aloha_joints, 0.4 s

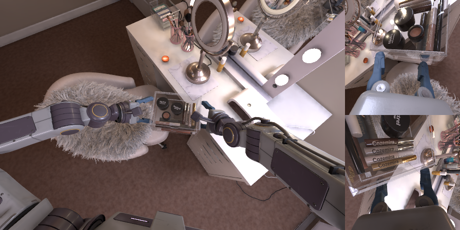R joints 155 -5 12 125 -15 8 94, 417 -70 932, 52 40 -76, 81 5 58, 72. L joints 127 63 47 128 20 0 53, 402 132 933, 47 -66 -59, -81 -5 -58, 72. Torso joints 475. Base. Camera 214 10 1412, 36 6 -93, 17 -98 0
[2.222, 1.102, 0.820, 2.239, 0.345, 0.004, 0.919, 1.00, 2.697, -0.081, 0.201, 2.174, -0.270, 0.141, 1.648, 1.00, 0.475, 0.000, 0.000, 0.000]

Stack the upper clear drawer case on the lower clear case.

[2.215, 1.084, 0.827, 2.234, 0.332, 0.003, 0.926, 1.00, 2.694, -0.083, 0.212, 2.166, -0.279, 0.141, 1.647, 1.00, 0.475, 0.009, 0.008, -0.012]
